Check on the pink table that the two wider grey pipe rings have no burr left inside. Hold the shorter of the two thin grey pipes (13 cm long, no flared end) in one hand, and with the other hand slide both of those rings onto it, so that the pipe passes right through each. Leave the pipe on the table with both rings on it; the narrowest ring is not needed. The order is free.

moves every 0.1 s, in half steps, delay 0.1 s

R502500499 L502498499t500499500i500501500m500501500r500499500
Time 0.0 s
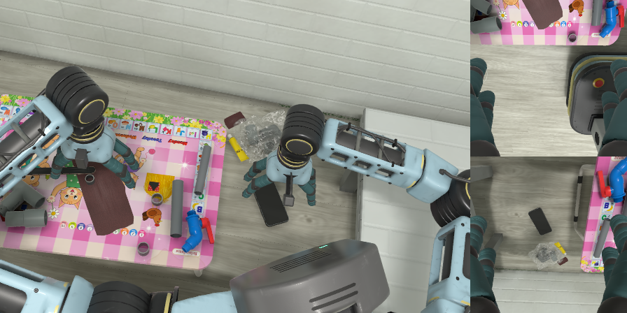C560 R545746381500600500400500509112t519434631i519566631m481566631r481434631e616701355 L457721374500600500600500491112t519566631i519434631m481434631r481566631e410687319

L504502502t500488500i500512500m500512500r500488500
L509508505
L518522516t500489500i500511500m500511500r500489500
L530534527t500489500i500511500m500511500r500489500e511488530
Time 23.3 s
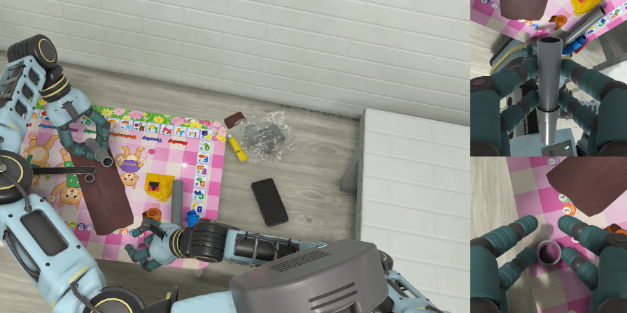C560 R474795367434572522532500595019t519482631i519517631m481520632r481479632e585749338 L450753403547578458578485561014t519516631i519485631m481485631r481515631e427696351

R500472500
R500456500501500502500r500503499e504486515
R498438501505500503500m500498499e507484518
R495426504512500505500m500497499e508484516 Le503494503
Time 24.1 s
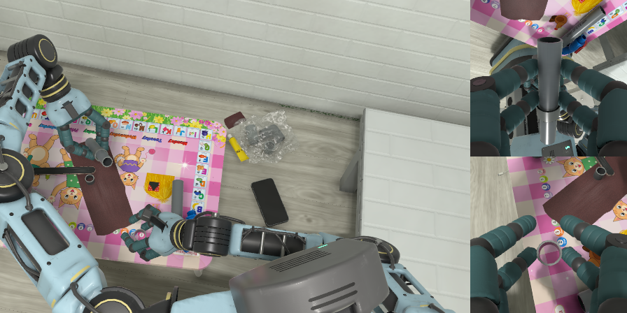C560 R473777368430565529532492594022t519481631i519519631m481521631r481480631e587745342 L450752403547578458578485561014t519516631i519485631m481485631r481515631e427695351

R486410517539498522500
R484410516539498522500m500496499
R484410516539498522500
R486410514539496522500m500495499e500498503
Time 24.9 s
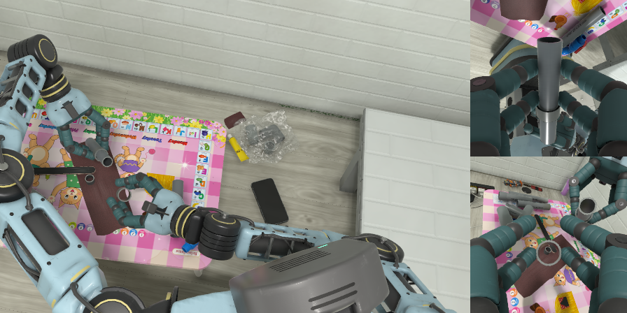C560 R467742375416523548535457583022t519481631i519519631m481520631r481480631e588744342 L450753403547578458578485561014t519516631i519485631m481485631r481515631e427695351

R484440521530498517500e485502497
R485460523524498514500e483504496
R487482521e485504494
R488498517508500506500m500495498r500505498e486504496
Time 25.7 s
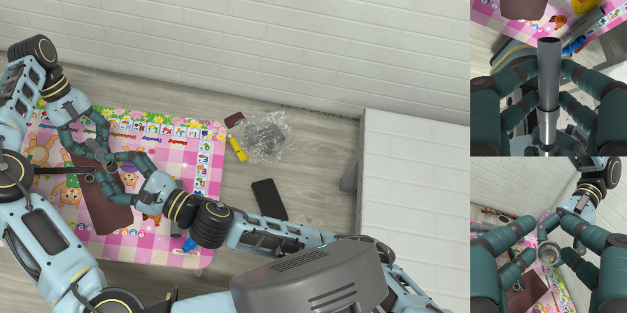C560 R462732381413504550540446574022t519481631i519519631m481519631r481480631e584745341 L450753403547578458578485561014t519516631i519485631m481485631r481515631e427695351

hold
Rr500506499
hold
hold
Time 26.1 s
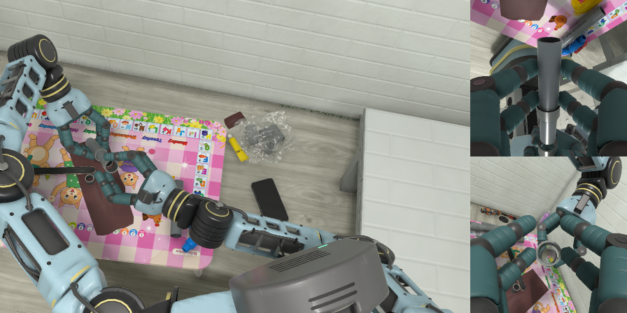C560 R462733381413504550540446574022t519481631i519519631m481519631r481480631e584745341 L450753403547578458578485561014t519516631i519485631m481485631r481515631e428695351

R501502502
R500504503
R498506504m500494499
R497504505
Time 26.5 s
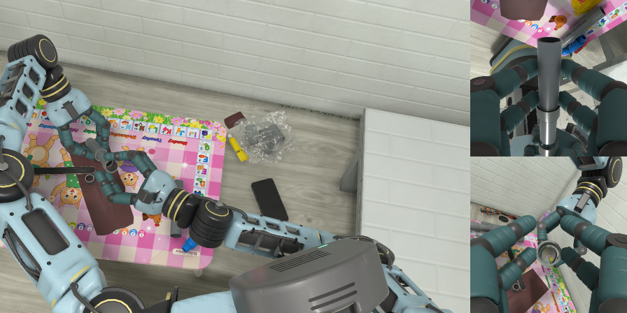C560 R462733382414504550540446574022t519481631i519519631m481520631r481480631e584745341 L450753403547578458578485561014t519516631i519485631m481485631r481515631e428695351

R497504505
R498504507
R498506507m500494498r500506498
R497506505
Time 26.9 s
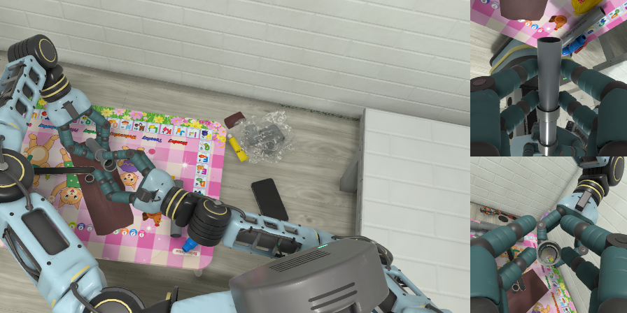C560 R461734383413504550540446574022t519481631i519519631m481519631r481480631e583745341 L450753403547578458578485561014t519516631i519485631m481485631r481515631e428695351

R498504504
Rr500507498
hold
hold
R498500501
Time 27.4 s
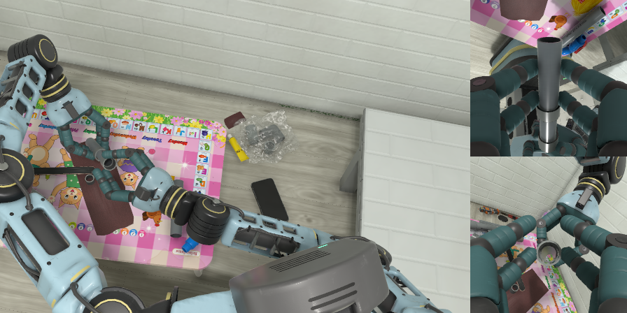C560 R461735384413504550540446574022t519481631i519519631m481520631r481481631e582745341 L450753403547578458578485561014t519516631i519485631m481485631r481515631e428695351

R497502503
R494508508m500493498
R492512512
R491516518
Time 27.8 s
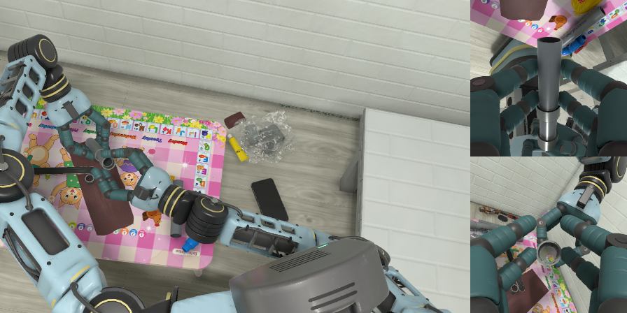C560 R460737386413504550540446574022t519481631i519519631m481519631r481481631e581745340 L450753403547578458578485561014t519516631i519485631m481485631r481515631e428695351

R491516518
R493512514
R494508508
Rm500493497
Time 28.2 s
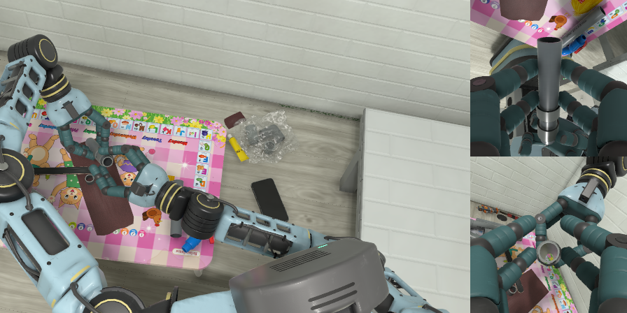C560 R458739388413504550540446574022t519481631i519519631m481519631r481481631e579745340 L450753403547578458578485561014t519516631i519485631m481485631r481515631e428695351

hold
hold
Rt500494500i500506500m500499498r500501499
Rt500492500i500509500m500503499r500498499
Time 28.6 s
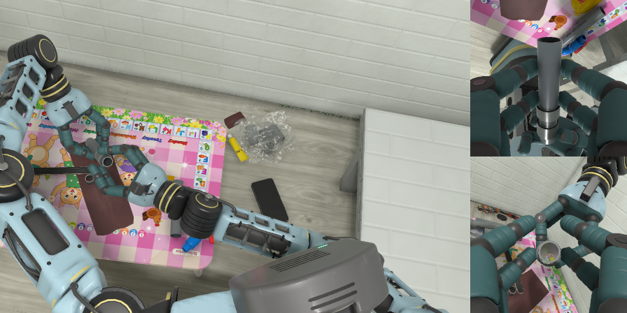C560 R458739388413504550540446574024t519480631i519520631m481520630r481480631e578745340 L450753403547578458578485561014t519516631i519485631m481485631r481515631e428695351

Rm500504499r500496499
Rm500504500r500496499
Rm500505501r500495500 Lt500484494m500532480r500469481
Rr500496501
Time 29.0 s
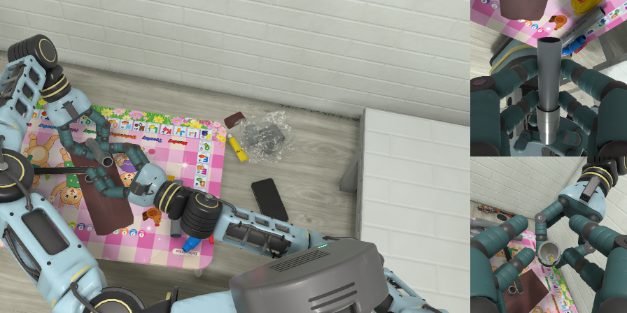C560 R458739388413504550540446574038t519473631i519527631m481523630r481477630e578745340 L450753403547578458578485561014t519516631i519485631m481485631r481515631e428695351

Rm500503501r500497501
hold
R502498499
R505496496
R511496491
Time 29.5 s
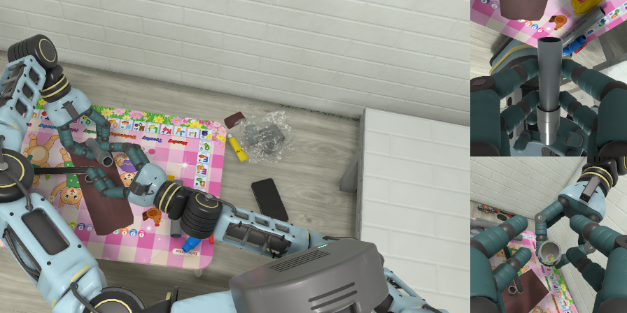C560 R458739388413504550540446574038t519473631i519527631m481526631r481473631e578745340 L450753403547578458578485561014t519516631i519486630m481486630r481516631e428695351

R522492482
R534490475
R547486466
R559484462e562508500 L503500500
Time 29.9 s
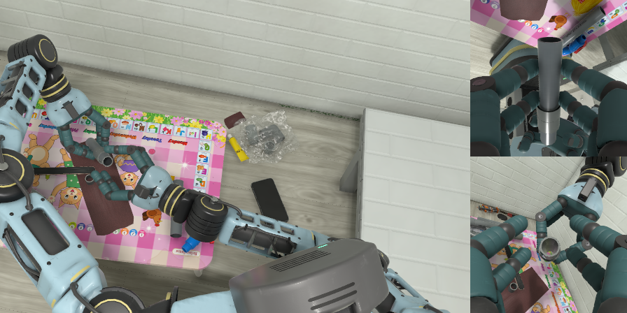C560 R462738385414504550540446574038t519473631i519527631m481527631r481473631e584747339 L450753403547578458578485561014t519516631i519486630m481486630r481516631e428695351

R570486463 L510504502503504503500
R579490466 L522510505507508505500
R589496473 L543520511510514510500
R596500478 L561530517515520511500
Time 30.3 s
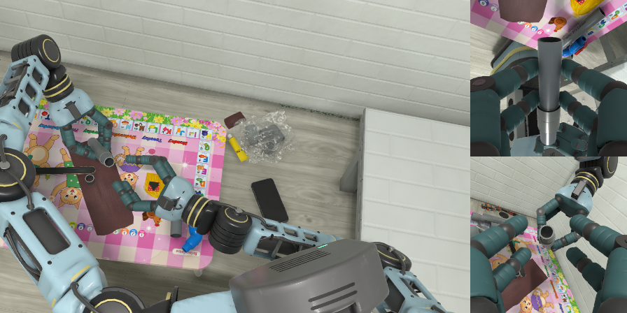C560 R475736379414504550540446574038t519473631i519527631m481527631r481473631e598749338 L452754404544579459580486558014t519516631i519486630m481486630r481516631e429695352

R601502481e602496478 L576540523518526516500
R601504481 L586546525522532518500
R594504485 L588548526524532517500
R582502487 L591548526526532515500
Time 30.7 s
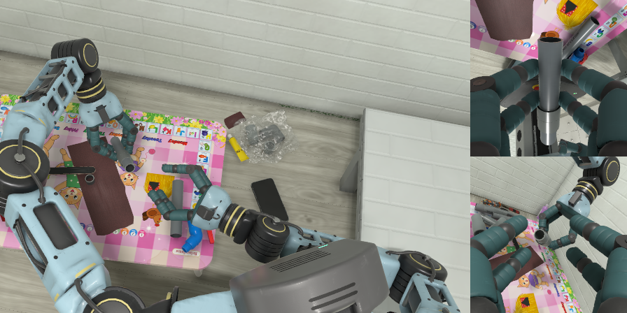C560 R492737376414504550540446574038t519473631i519527631m481527631r481473631e616748334 L465762409529587462590488543014t519516631i519486630m481486630r481516631e435695357

R562502490 L591548526527532514500e552498532
R542500491 L591550526527534514500
R522500495 L590550527529532513500t500482493i500529484m500531482r500468481
R510500497 L591550526527532511500
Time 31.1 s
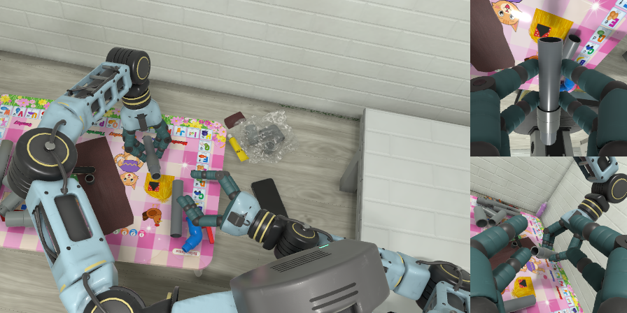C560 R502737374413504550540446574038t519473631i519527631m481527631r481473631e623747330 L479770413516594470597491524014t519516631i519486630m481486630r481516631e443695362

L591550526529532510500
L591550526530532509500
L587550524529532507500
R500498500 L582550523528530506500e561518514
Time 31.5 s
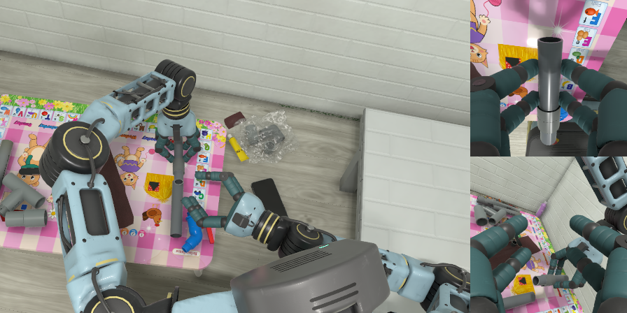C560 R503737374414504550540446574038t519473631i519527631m481527631r481473631e624747329 L497780419504599486600496501014t519516631i519486630m481486630r481516631e457699368

L568554519524524504500e556524511
L550556516520518502500e549526509
L530556509511512501500
L514552504
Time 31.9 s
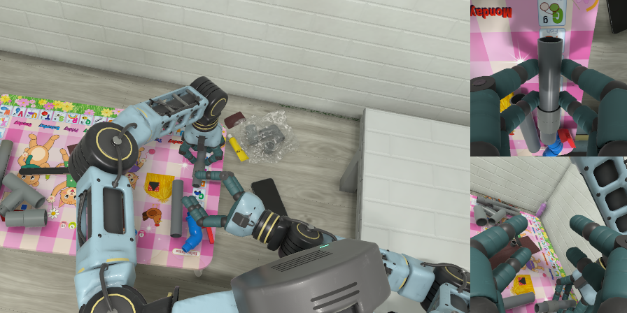C560 R503737374414504550540446574038t519473631i519527631m481527631r481473631e624746329 L507789423500600497599500487014t519516631i519486630m481486630r481516631e464702369

L504542502503502500500
L500530500
L499518498
L499510498
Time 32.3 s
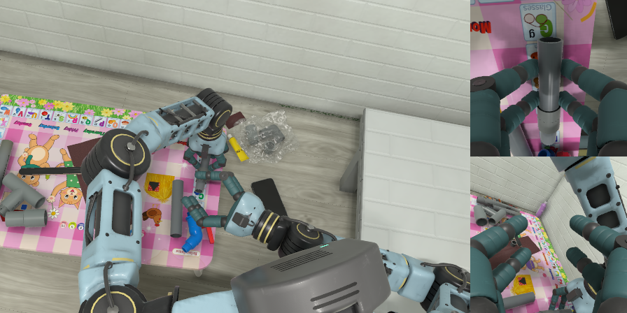C560 R503737374413504550540446574038t519473631i519527631m481527631r481473631e624746329 L509798423500600500599500484014t519516631i519486630m481486630r481516631e468708369

L500504500
hold
hold
hold
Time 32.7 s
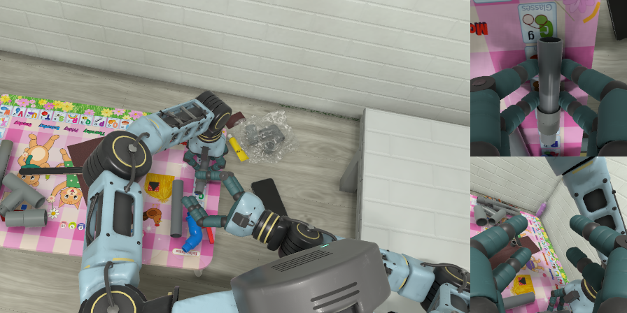C560 R503737374413504550540446574038t519473631i519527631m481527631r481473631e624746329 L509799423500600500599500484014t519516631i519486631m481486630r481516631e468708369

hold
hold
R500500500 L499498498
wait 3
Lt500491497i500516493m500517492r500482492
R500500497 Lt500499500i500499500m500499500r500499500
Lt500502500i500498500m500498500r500502500
Lt500504500i500496500m500496500r500504500
Lt500510500i500491500m500491500r500510500
Lt500509500i500490500m500490500r500510500
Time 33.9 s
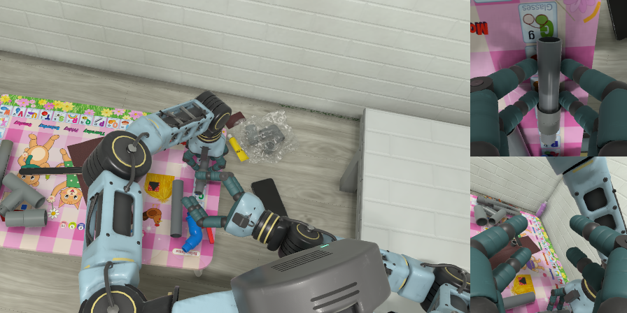C560 R503737374413504550540446574038t519473631i519527631m481527631r481473631e624747329 L509799423500600500599500484021t519519631i519482631m481482631r481519631e468708369

Lt500506500i500493500m500493500r500506500
hold
hold
hold
hold
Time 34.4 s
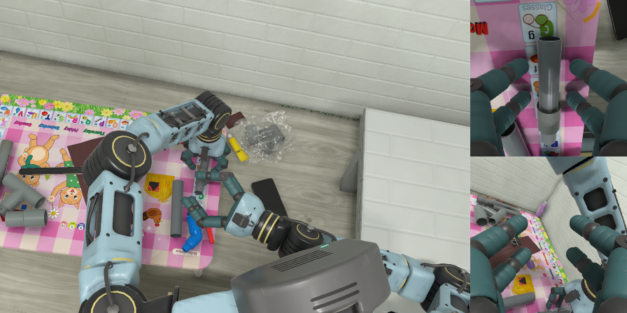C560 R503737374413504550540446574038t519473631i519527631m481527631r481473631e624747329 L509799423500600500599500484037t519527631i519474631m481474631r481526631e468708369

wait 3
L500494497
L500490497
L500478500
L500462500
L500444500
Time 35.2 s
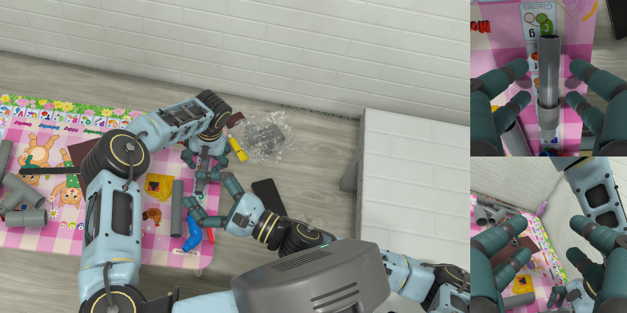C560 R503737374413504550540446574038t519473631i519527631m481527631r481473631e624747329 L509795423500600500599500484037t519527631i519474631m481474631r481526631e467706370

L499426498
Re500502500 L502414499e482448500
L499412498e486448499
L500424500500500500500
